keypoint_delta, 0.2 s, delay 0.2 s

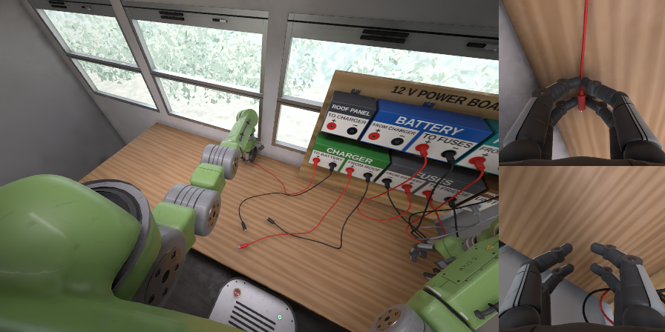R 534 587 105, 0 100 0, -29 0 96, 26, tips 19 -21 147, 18 21 147, -18 21 147, -18 -21 146. L -4 686 631, 3 100 -1, -60 0 -80, 0, tips 18 5 147, 18 -9 147, -18 -14 146, -18 14 146. Base. Camera 701, 0 76 65, 100 0 0

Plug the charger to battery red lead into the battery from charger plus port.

R500500500501500496499500505i500500500m500500500r500500500 L500507499499501499499501499t500495500i500508500m500501500r500499500
